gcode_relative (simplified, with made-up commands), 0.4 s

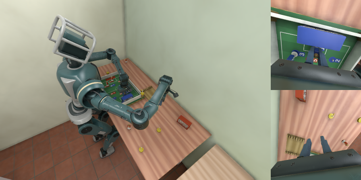R 461 -389 209, 1 0 -100, -84 -54 -1, 32. L 328 -70 60, 0 0 -100, -100 2 0, 14. Base. Camera -17 -766 925, 39 58 -72, 84 -54 1

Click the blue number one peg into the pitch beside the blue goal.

T2 G91 G1 X-0.9 Y-0.1 Z0.0 A0.0 B0.0 C0.0 S26.3
